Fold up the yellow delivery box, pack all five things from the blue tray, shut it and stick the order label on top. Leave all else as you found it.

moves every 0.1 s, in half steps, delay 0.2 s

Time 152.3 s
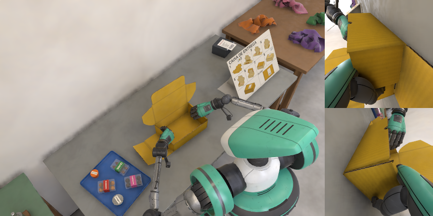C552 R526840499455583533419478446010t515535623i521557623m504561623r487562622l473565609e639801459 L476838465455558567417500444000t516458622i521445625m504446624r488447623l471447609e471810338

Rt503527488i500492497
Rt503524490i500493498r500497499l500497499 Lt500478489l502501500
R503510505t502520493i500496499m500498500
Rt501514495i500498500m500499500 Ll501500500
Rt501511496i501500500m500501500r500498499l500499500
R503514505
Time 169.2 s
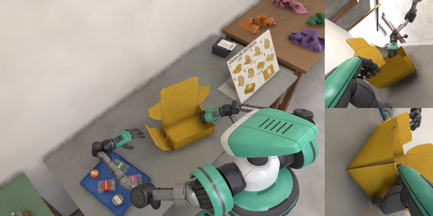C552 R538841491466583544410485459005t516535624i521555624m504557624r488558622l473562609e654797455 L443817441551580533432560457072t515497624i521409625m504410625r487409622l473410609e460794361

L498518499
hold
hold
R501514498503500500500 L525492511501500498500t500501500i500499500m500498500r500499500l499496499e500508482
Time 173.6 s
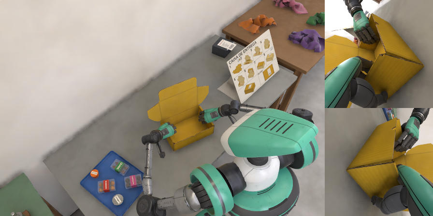C552 R538841491469584545410489459005t516535624i520555624m504557624r487558622l472560609e653797456 L483837465492587549412517456032t516473624i521425625m505427625r487430622l472428609e465805351

L493522502506498500500t500494499i500508499m500505499r500503499l500502500
Lt500494499i500508499l500502500
L494512500t500494498i500508499m500505499r500502500l500502500
Lt501493498i500508499m500505499l500502500
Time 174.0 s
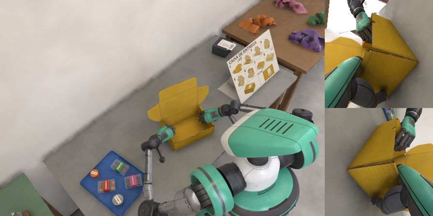C552 R538841490469584545410489459005t516535624i520555624m504557624r487558622l472560609e653797456 L483839465494581558413524457026t516469623i521427625m505428625r487430622l472430609e467807346

Lt501492497i500508498m500506499r501503499l500502500
Lt501491497i499508498
Li499508498
Lt501491498r500502500l500502500
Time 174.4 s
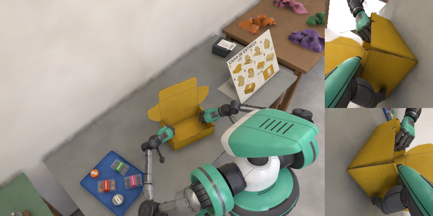C552 R538841490469584545409489459005t516536624i520555624m504557624r487558622l472560609e653797456 L483840465494581558413524456021t515467622i521430625m505430625r487431622l472432609e467807346

Lt502488497i500509499m500505499
Lt502487496i500509498
Lt502485495i500510498m500507499r500503499l501502499
L494512500t503484494i500511497m500507498r500504499
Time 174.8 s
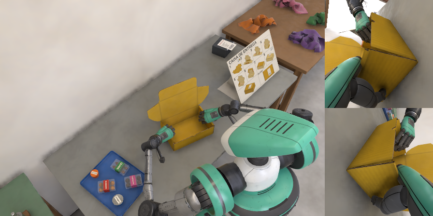C552 R538841490469584545410489459005t516536624i520555624m504557624r487558622l472560609e653797456 L483840465493581558413524456020t515467622i521431625m504431625r488431621l472433609e467807347

Lt503483494m500507498
Lt503482493i499511497m500507498l500501500
L497514500t503481493i499511497
L497518500t503479492i499512497m500507498
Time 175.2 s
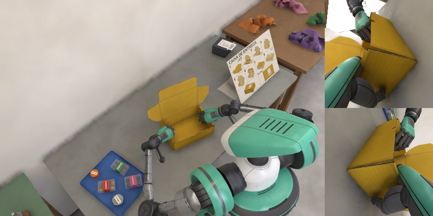C552 R538841490469584545410489459005t516536624i520555624m504557624r487558622l472560609e653797456 L482840465493581558413524456016t515465622i521434625m504433625r488433621l473433609e467807347

L497522500
L497526500t504477491i500512497m500508498r500503499l500502500
L496530502t504476490i500514495m500508497
L496536502
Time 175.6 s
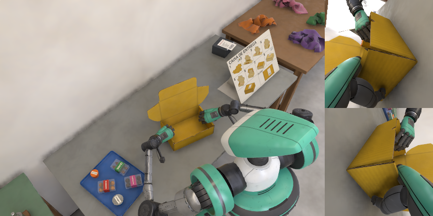C552 R538841490469584545410489459005t516536624i520555624m504557624r487558622l472560609e653797456 L482840465493582557414523455014t515465622i521436625m504435625r488434621l473433609e467807347

L496540502t504475489m500507497
L497540500t505474489i499512496r500502500l500502500
L497542500t505474488m500506498
R499514504502498501500 L496542502t505474488i499511496r500502500
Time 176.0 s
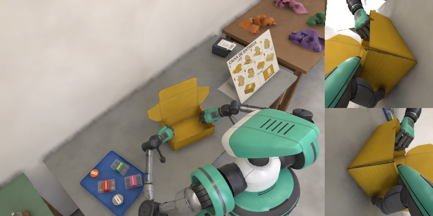C552 R538841490470584545409489459005t516536624i520555624m504557624r487558622l472560609e653797456 L482841465491582557414523454009t514464622i521440624m504438624r487435621l472434609e467807347

L496542502t505477490i499508497l500502500
Lt504482493i499505498m500503499
Lt503487496i500503499m500501500
L496542502t501495499i500501500l500501500
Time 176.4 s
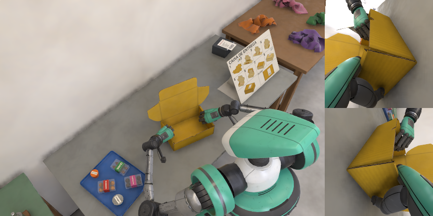C552 R538841490470584545409489459005t516536624i520555624m504557624r487558622l472560609e653797456 L482841465490582556415522453007t513463622i521442623m504439624r487436621l472434609e467807347

Lt501500500i501500500m500500499r500499500l500499500
L496542502t501500500i500499500m500499500
Lt501498499i500500499m500499500r500499500
Lt501498499i500499500r500499500l500499500
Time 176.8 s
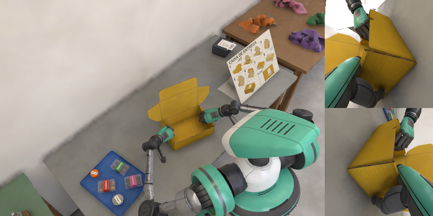C552 R538841490470584545409489459005t516536624i520555624m504557624r487558622l472560609e653797456 L483841465491583556414522453009t512465622i521442624m504439624r487436621l472434610e467807347

Rt501516494m501498500r499499500l500499500 Lt501498499m500499500r500499500l500498500
Lt502498499r500501500
Lt502497499r500501500l500499500
hold
Lt502496499
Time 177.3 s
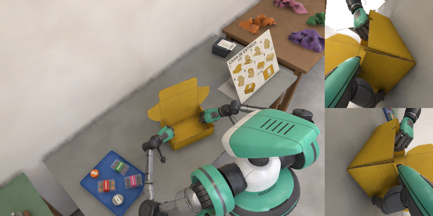C552 R538841490470584545409489459005t516536624i520555624m505557624r487558622l472560609e653797456 L483842465492583556414523454013t512467622i521440623m504438624r487435621l472432610e467807347

Rr501498499l501498500 Lt504504502i500494502m500497502r500500501l500502500
L493534499t504500501i500497501m500498501r500504501l500506500
L493528499t504494499i500501500m500501500
L492524501t502483495i500509497m500505498r500501500l500501500
L493518502t503474490i499513496m500507498r501505498l501503499
L494514500t504470487i499513495m500507497r501506498
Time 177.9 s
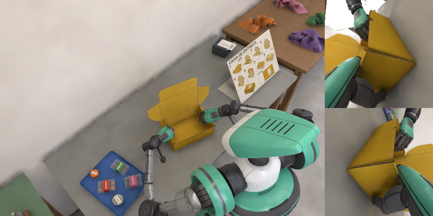C552 R538841490470584545409489459005t516536624i520555624m505557624r487558622l472559610e653797456 L483842465492583556414523454017t515469623i521437625m504436625r487437622l472435610e467807347

R502512504 L494510500t504470487i499512496m501506498r501505498
L497508500t503472488i500510497l500502500
Lt502476490i500504498m500501500r500502499
L497510500t502481493i500502499m500500501r500501500
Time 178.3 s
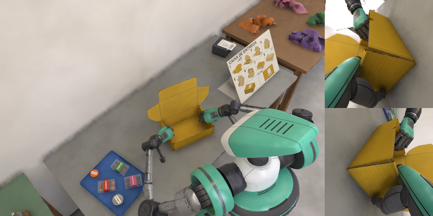C552 R538841490470584545409489459005t516536624i520555624m505557624r487558622l473559610e653797456 L482841465491583555414522454005t516465623i520446622m504443622r488440621l473437609e467807347

Lt501487495i500499500m500498501r499500500
Lt501489496i500498501m500498501
L497514500t501487495i500499500m500499500r500501500
L497518500t501484494i500502499m500501499
Rl499498499 L497522500t503473489i500509496m500505498r501503499l500502499
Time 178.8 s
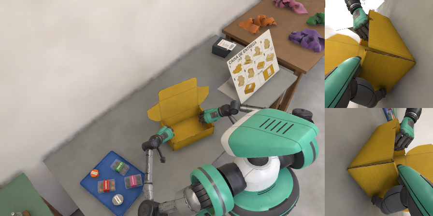C552 R538841490470584545409490459005t516536624i520555624m505557624r487558622l473559610e653797456 L482841465491583556414522454008t516466623i521445623m505441624r487440621l473437609e467807347

L497524500t503469486i500511496m500506498r500504499l500503499
L497528500t504468485i499511496m500506498
L497532500t504468485l500502500
L497536500r500504499
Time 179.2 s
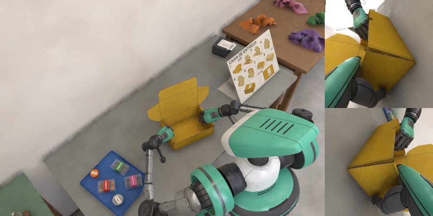C552 R538841490470584545409490459005t516536624i520555624m505557624r487558622l472559609e653797456 L482841465491582556414522454005t516465623i521446622m504443623r488440621l473437609e467807347

L497538500
L497540500
hold
hold
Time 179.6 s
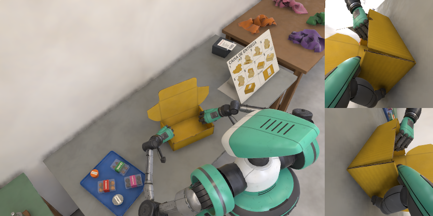C552 R538841490470584545409490459005t516536624i520555624m505557624r487558622l472559609e653797456 L482842465491583556414522453004t515465623i520447623m504444623r487441621l473437609e467807347

Lr501505498
L496540502t504475489i501507497m500503499r501504499
Lt502483494i500504499m500501500r501502499
Lt501494499i500501500r500501500l500501500
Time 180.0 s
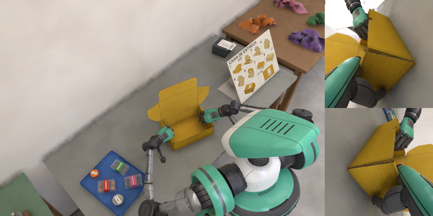C552 R538841490470584545409490459005t516536624i520555624m505557624r487558622l472559609e653797456 L482842465491583555414522453004t514465623i520447623m504444623r487441621l472437609e467807347

Rl501498500 Lt500501500i499500500m500500499r499500500l500499500
L496540502r499499500
Lr499500500
L494540500i500499500m500499501r500499500l500499500
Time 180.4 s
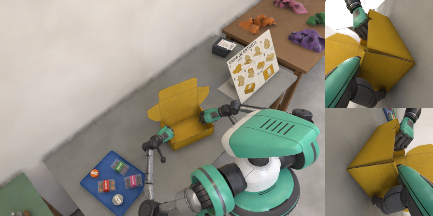C552 R538841490470584545409490459005t516536624i520555624m505557624r487558622l472559609e653797456 L482842465491583555414522453006t514466623i520446623m504443623r487441622l472437609e467807347

Lm500499501
L494540500
hold
hold
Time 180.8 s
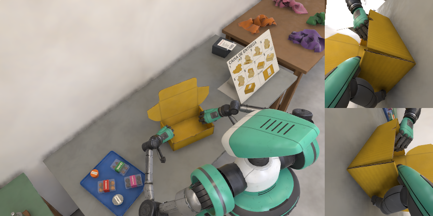C552 R538841490470584545409490459005t516536624i520555624m505557624r487558622l472559610e653797456 L483842465492583556414523454009t514468623i520446623m504443623r487440622l473436609e467807347

Lt502497499
Rm499497498 Li500499500m500499500r500499500l500499500
R500512506500498506500 L494534500
R501510508499500507500t500513496i500493498m500498499r500499500 L494526500506506502500t502498499m500498500r500498500l500498500
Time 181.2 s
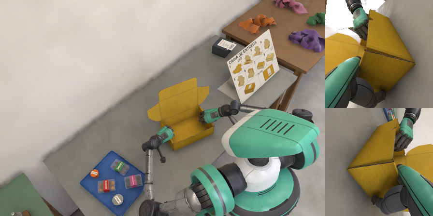C552 R538841490470584545409490459005t516536624i520555624m505557624r487558622l472559610e653797456 L483842465492583555414523454009t513468623i520445623m504442623r487439622l473435609e467807347

R499506510499500507500t500506498i500497499m501499500l500499500 L493520502i500499500
R499504510499500510500t500500499i500501500m501501501r500501500l500501500 L495514503506506502500t502499499i500498500m500498500r500498500l500498500
R499502510498500512500t500499500i500502500m500502500r500501500l500501500 L495506503506506502500
R501500508497500510500t500501500i500501500m500501500r500500499l500499500 L495500503504506501500t501501500i500498500m500498500r500498500l500498500
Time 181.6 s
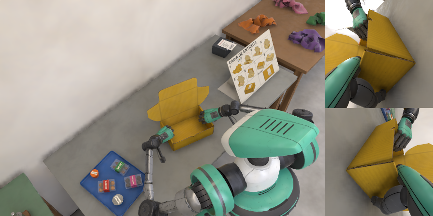C552 R537841490468584544409487460006t516535624i520555624m505557624r487558622l472559610e653797455 L482842465492583555414522454011t514468623i520444623m504441623r487438622l473434609e467807348

R502494507498500509500t500501500i500501500r500500499l499500500 L495492503t501504501i500494501m500495501r500495500l500497500
R502486504t500500499i500502500m500502500r500502500l499501499 L496484502t501505501i501493501m500495501r501496500
R503476500t500494499i500509500m500508500r500509500l499509499 L501472498500504497500t499508502i501489502m500492502r501493500l500495500
R504464495496498502500t500499500i500504501m500503501r500504500l499504499 L505460494497504497500t499503501i501494501m500496501r501498500l500499500
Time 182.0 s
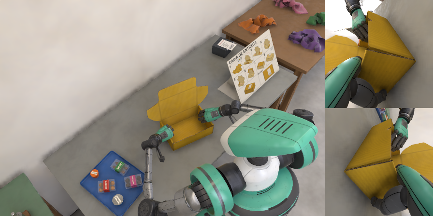C552 R537840491464583543410481461010t516533624i520556624m505558624r487559622l473561610e654797455 L481841466491583556413520456015t516470623i520441623m504438624r487435622l473431609e467807348

R506448490490498497500t499494500i501508501m499507501r500507500l500510499 L506440487491502495500t499507501i500491501m500492501r500494500l500494500
R507430485485498496500t499497501i501504501m499503501r501503500l501503500 L504426483485502493500t500501500i500498500m500498500r500499500l499500500
R513420485484500494500t500492500i501510500m499509500r501508500l501508500 L493424478481500492500t500506500i500494500m500494500r500494500l499494500
R519416484484502491500t500499500i500502500m500502500r500501500l500499500 L474432472480498493500t500501500i500499500m500499500r500499500l499500500
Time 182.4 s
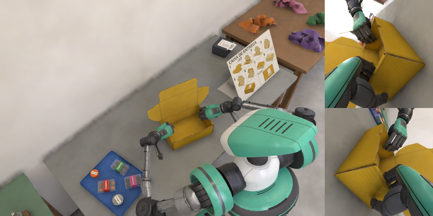C552 R538832490464584540410480461019t516529624i520563625m505563625r487565622l472568609e656794456 L482832464494584553412521457030t515476624i521431625m504431625r488430622l473428609e464804348

R533410486485506493500t500495500i500506500m500506500r500505500l500504500 L439454467480494496500t500506500i500494500m500494500r500494500l500494500
R550406487488512492500t500499500i500502500m500502500r500501500l500501500 L400478463477488499500t500501500i500499500m500499500r500499500l500499500
R560408488491508492500t500493500i500508500m500507500r500507499l500507500 L380494469474486499500t500506500i500494500m500494500r500494500l500494500
R563410491491502492500t500498500i500501500m500501500r500501499l500501500e539446491 L375500480474484499500t500501500i500499500m500499500r500499500l500499500
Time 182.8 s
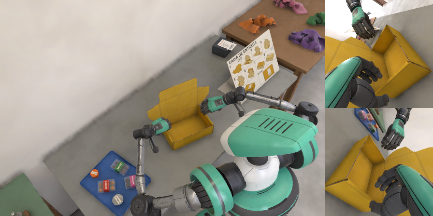C552 R543813487469590531409480465031t515524624i521569625m504570625r487571622l473572609e658787458 L475818458497591541414518452039t515480625i521426625m504426625r488425622l472424610e460796349

R565412495490498494500t500494500i500506500m500506500r500506500l500506500 L377506500476480498500t500506500i500494500m500494500r500494500l500494500
R565414495490496494500t500498500i500501500m500501500r500501500l500501500 L375510517476474498500t500501500i500499500m500499500r500499500l500499500
R567416492489502491500t500493500i500507500m500507500r500507500l500507500 L375510527476466498500t500506500i500494500m500494500r500494500l501495500
R572416490489510491500t500499500i500501500m500501500r500501500l500503500 L375508527479458497500t500509500i500491500m500492500r500492500l501495500
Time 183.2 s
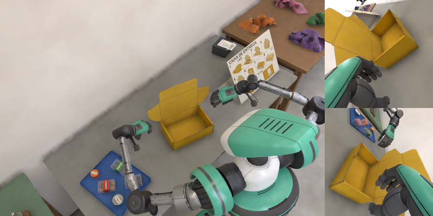C552 R556793484474593526407483469041t515519624i521574625m504575625r487575621l473577609e667776456 L449818453494597523421510440047t515484625i521422625m504422625r488421622l472419610e457790354

R580416484490520494500t500494500i500506500m500506500r500506500l500506500 L416504518486468498500
R583416476491528495500t500490500i500510500m500510500r500510500l500506500 L468502507
R559442480493522496500t500488500i500511500m500511500r500511500l500507499 Ll500497499
R523478491i500508500m500508500r500508500
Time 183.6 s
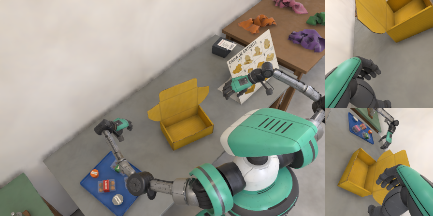C552 R572775482481596520404486477050t515515624i521579625m504579625r487580622l473583609e675766451 L425819457495600506439502421064t515493625i521413625m504413625r488413622l473412610e457783371

R503500503498502499500l500503499
R498502506l500501500
hold
Rl500501500
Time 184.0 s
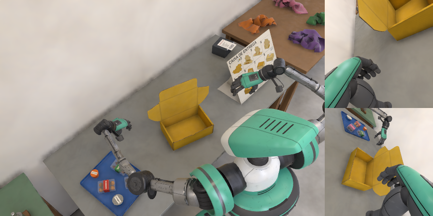C552 R580767478484597519402486487072t515503624i521590625m504590626r487591622l473590608e680760445 L424819457494600506439501420068t515495625i521412625m504412625r488411622l473410609e457783371

hold
R501498498l500502499 L501498498
Rl500501500 L501500498
hold
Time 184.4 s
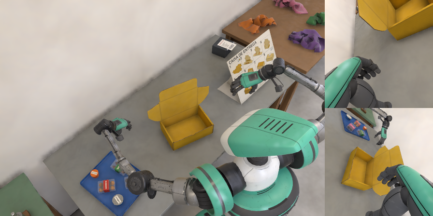C552 R580768479484597519402487487073t515502624i521591625m504591626r487591622l473592608e679761446 L424819457493600506439501421068t515495625i521412625m504412625r488411622l473410609e457783371

hold
hold
B501501503
B503504514
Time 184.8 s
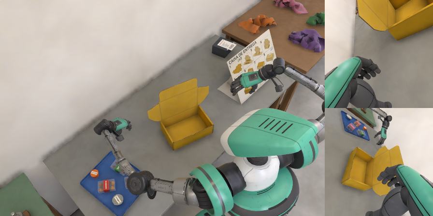C552 R580767479484597519402487487073t515502624i521591625m504591626r487591622l473593608e679760446 L424819457493600506439501420068t515495625i521412625m504412625r488411622l473410609e457783371

R500500500 B507509532
B510514548
B513517558
B513518562
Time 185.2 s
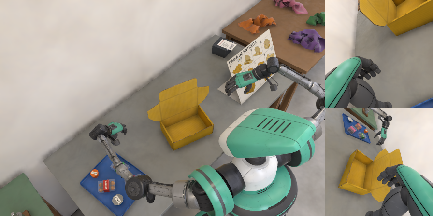C552 R574767479483597518403486482073t515502624i521591625m504591626r487591622l473593608e673760450 L419819451493600505443500418068t515495625i521411625m504412625r488411622l473410609e455783366

B513517560
B511514551
B508510537
B503505519
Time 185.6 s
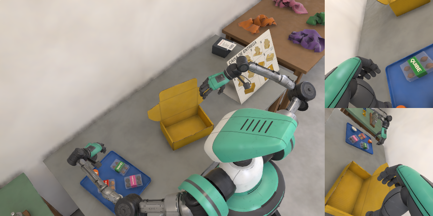C552 R539768477480597514408487463073t515502624i521591625m504591626r487591622l473593608e647760467 L393820418492600504461501408068t515495625i521411625m504412625r488411622l473410609e447783344

hold
hold
hold
hold
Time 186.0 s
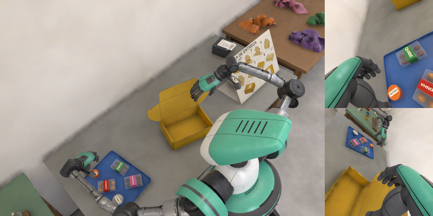C552 R531767475480597514410487458073t515502624i521591625m504591626r487591622l473593608e636760472 L388820409492600504465501406068t515495625i521411625m504412625r488411622l473410609e445783336

hold
hold
hold
hold
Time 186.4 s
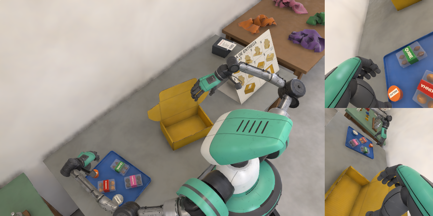C552 R531768476480597513410487459073t515502624i521591625m504591626r487591622l473593608e636760472 L389820409492600504465501406068t515495625i521411625m504412625r488411622l473410609e446783336

hold
L488538500500498500500
L479576501
L487578501498498501500
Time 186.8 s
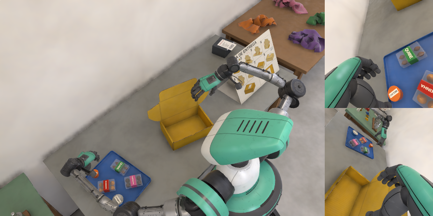C552 R532767475479597513410487459073t515502624i521591625m504591626r487591622l473593608e636760472 L388820409492600504465501406068t515495625i521411625m504412625r488411622l473410609e446783336

L496560500498498501500
L500548500
L500538500
L500522500
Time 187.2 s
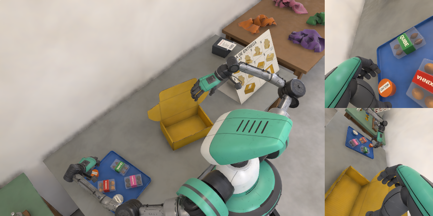C552 R531768476480597513410487459073t515502624i521591625m504591626r487591622l473593608e636760472 L386834409492600503467500406068t515495625i521411625m504412625r488411622l473410609e447787340

hold
hold
Lt500498500i500504500m500503500r500502500l499502500
Lt500495500i500506500m500505500r500505500l499504500
Lm500505500l500504500
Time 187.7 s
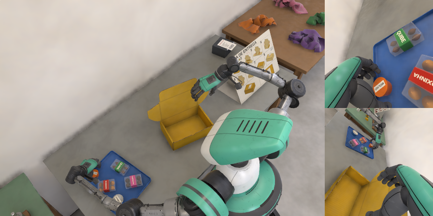C552 R532768476480597513410487459073t515502624i521591625m504591626r487591622l473593608e636760472 L386840409492600503467500406068t515495625i521411625m504412625r488411622l473410609e448788341

Lt500496500i500506500m500505500r500505500l500500499
Lt500496500i500505500m500505500r500505500l499498499
Lt500496500i500505500m500505500r500505500l499497498
Lt500496500i500505500m500505500r500505500l499492498
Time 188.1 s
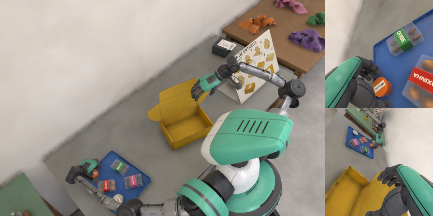C552 R532768476480597513410487459073t515502624i521591625m504591626r487591622l473593608e636760472 L386840409492600503467500406057t515490625i521418625m504417625r488416622l474417611e448788341

Lt500496500i500505500m500505500r500505500
Lt500496500i500505500m500505500r500505500
Lt500496500i500505500m500505500r500505500
Lt500496500i500504500m500505500r500505500
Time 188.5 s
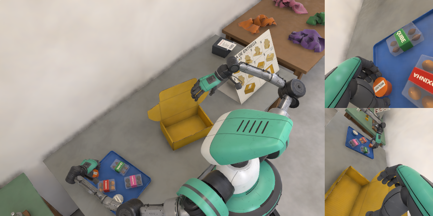C552 R532768475480597513410487459073t515502624i521591625m504591626r487591622l473593608e636760472 L386840409492600503467500406047t515486625i521424625m504424625r488422622l473412610e448788341

Lt500496500i500504500m500505500r500506500
Lt500499500i501500500m500501500r500506500
Lt500495499i500502500m500501499
Lt500490498i500503499m500502499
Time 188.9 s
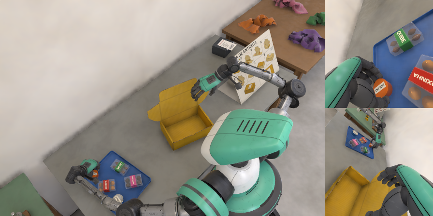C552 R532768475480597513410487459073t515502624i521591625m504591626r487591622l473593608e636760472 L386840409492600503467500406039t515483625i521429625m504429626r488429622l473409609e448788341

Lt501488498i500505499m500503499
Lm500504499
Li500507499m500505499r500502500
Lm500506499
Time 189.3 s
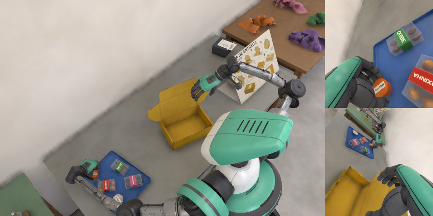C552 R532768475480597513410487459073t515502624i521591625m504591626r487591622l473593608e636760472 L386840409492600503467500406037t515481624i521429625m504428626r488433622l473409609e448788341

Lt500490499
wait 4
L498500501
Lt500488498
hold
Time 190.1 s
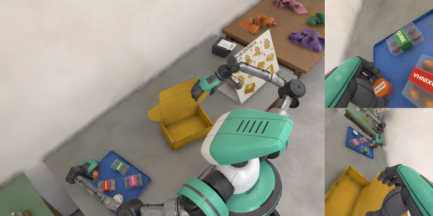C552 R532768475480597513410487459073t515502624i521591625m504591626r487591622l473593608e636760472 L386840409492600503467500406036t515481625i521430625m504429626r488435622l473410609e448788341

hold
L501482497
L501460497
L500430500
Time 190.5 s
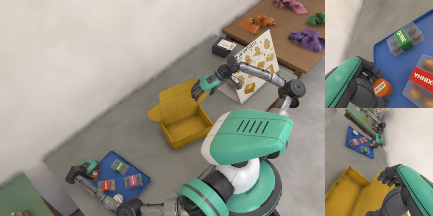C552 R532768475480597513410487459073t515502624i521591625m504591626r487591622l473593608e636760472 L386839409492600503467500406036t515481625i521430625m504429626r488435622l473410609e448788341

L507412503500502500500
L537424517500508500500
L571450533500516500500
L600474545500522500500e507516477
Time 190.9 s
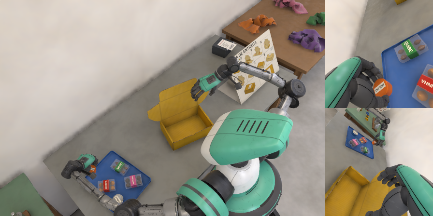C552 R532767475480597513410487459073t515502624i521591625m504591626r487591622l473593608e636760472 L387824410491600503466500406036t515481625i521430625m504429626r488435622l473410609e446785339

L616488552500522500500
L622496553499522498500
L623496554501522497500
L622494557501522497500
